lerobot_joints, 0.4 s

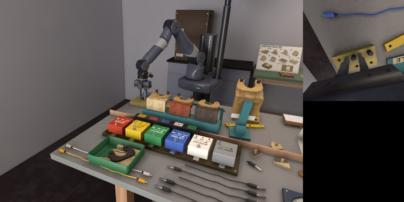R joints 17 55 73 0 52 -27, 562 -154 46, -1 1 -100, -17 99 1, 28. Torso joints 574. Base. Camera 1635 667 578, -76 -53 -38, -58 82 1
{"j1.pos": 17.2, "j2.pos": 55.1, "j3.pos": 73.3, "j4.pos": 0.2, "j5.pos": 52.1, "j6.pos": -27.1, "grip.pos": 26, "t1.pos": 573.6, "forward.pos": 0.0, "left.pos": 0.0, "turn_left.pos": 0.0}

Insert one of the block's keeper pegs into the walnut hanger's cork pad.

{"j1.pos": 17.2, "j2.pos": 55.2, "j3.pos": 73.5, "j4.pos": 0.5, "j5.pos": 51.5, "j6.pos": -27.3, "grip.pos": 7, "t1.pos": 573.6, "forward.pos": -0.1, "left.pos": 0.0, "turn_left.pos": 0.0}
